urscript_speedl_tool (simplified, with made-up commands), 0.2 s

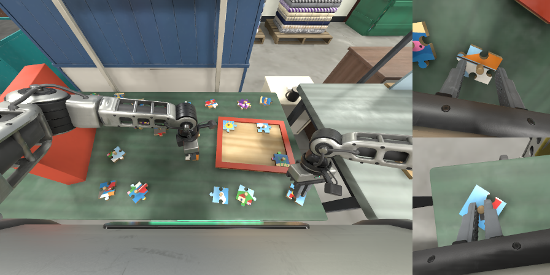R 316 493 97, 5 91 -40, -99 0 -13, 10. L -55 499 258, 1 100 0, 18 0 -98, 44. Base. Head 0 57. Camera 533, 0 84 55, 100 0 0

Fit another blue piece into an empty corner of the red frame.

right: speedl(in_tool([0.017, -0.005, -0.135, -0.49, 0.04, 1.20]), a=5)
right: rq_move(255)
left: speedl(in_tool([0.007, -0.025, -0.110, 0.08, 0.35, -1.06]), a=5)
left: rq_move(152)
set_base([0.000, 0.000, 0.00])
set_head([0.00, 0.00])
